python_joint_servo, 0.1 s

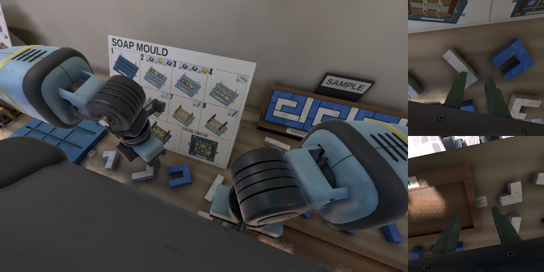R joints 113 13 -94 132 87 -87 117, 259 -14 927, -2 1 -100, -5 100 1, 51. L joints 126 61 -107 143 -94 81 61, 321 234 928, 1 -1 -100, -33 -94 0, 30. Torso joints 426. Base. Head 21 53. Camera 173 27 1326, 56 21 -80, 36 -93 0
right.servo_j([1.969, 0.224, -1.634, 2.309, 1.518, -1.522, 2.037])
right.gripper.move(0.051)
left.servo_j([2.191, 1.072, -1.876, 2.491, -1.632, 1.406, 1.071])
left.gripper.move(0.030)
torso.move(0.426)
base.move(0.000, 0.000, 0.000)
head.move(0.365, 0.926)

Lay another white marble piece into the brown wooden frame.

right.servo_j([1.969, 0.060, -1.647, 2.199, 1.498, -1.522, 2.082])
left.servo_j([2.188, 1.070, -1.878, 2.490, -1.635, 1.404, 1.073])
